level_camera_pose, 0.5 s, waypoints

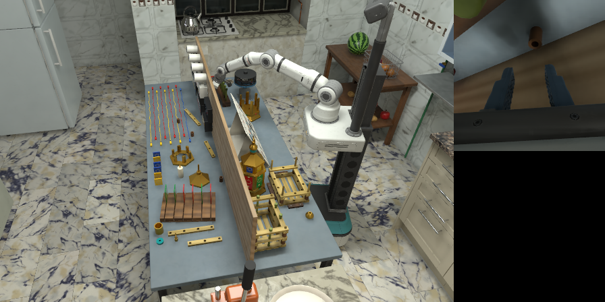R -102 1269 2177, -37 90 24, -30 13 -94, 36. Base. Camera 1369, 0 64 77, 100 0 0
R474817794463590524470513406036 B500500500

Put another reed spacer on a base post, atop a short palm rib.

R471834795462590523465509407036
